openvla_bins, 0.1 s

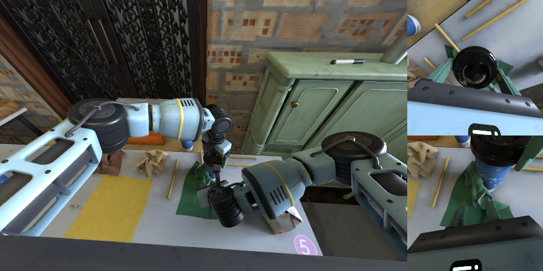R 16 204 551, -21 11 97, 94 -23 23, 40. L 47 97 592, -1 71 71, 70 51 -50, 96. Base. Head 3 45. Camera 629, 0 -71 -71

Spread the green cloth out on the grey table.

133 127 122 130 122 122 115 128 128 128 128 128 128 217 128 128 128 128 128
